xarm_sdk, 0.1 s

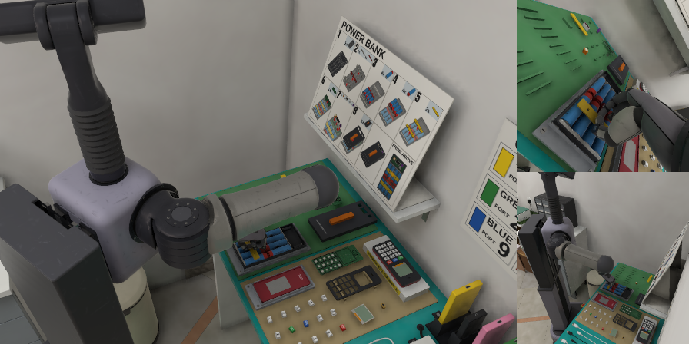R 351 -88 33, 0 -1 -100, 88 -48 0, 0, tips 15 34 91, 16 43 92, 5 36 63, -8 33 55. Base. Camera -285 -596 1052, 59 45 -67, 61 -79 0
arm.set_servo_cartesian([351.5, -87.7, 33.4, 179.9, 0.5, 61.4])
arm.set_gripper_position(0)
arm.move_thumb(14.8, 33.7, 91.3)
arm.move_index(16.2, 43.4, 92.2)
arm.move_middle(5.5, 36.2, 62.5)
arm.move_ring(-8.3, 33.5, 55.2)
base.move(0.0, 0.0, 0.0)

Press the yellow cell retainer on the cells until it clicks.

arm.set_servo_cartesian([351.4, -87.7, 32.2, 179.9, 0.4, 61.4])
arm.move_thumb(14.8, 35.5, 89.2)
arm.move_index(16.3, 39.2, 90.1)
arm.move_middle(5.5, 36.2, 60.0)
arm.move_ring(-8.3, 33.5, 53.7)
base.move(0.0, 0.1, 0.0)
